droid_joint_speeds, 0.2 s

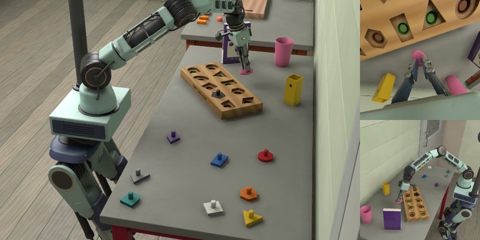R joints -21 53 50 71 -51 60 42, 510 485 1004, 24 15 -96, -53 85 0, 14. Torso joints 379. Base. Camera 677 -1547 1949, -19 84 -52, 98 22 1

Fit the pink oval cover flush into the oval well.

[-0.27, -0.53, -0.30, 0.80, 0.04, -0.10, 1.83, 0.92, -0.001, 0.000, 0.000, 0.00]
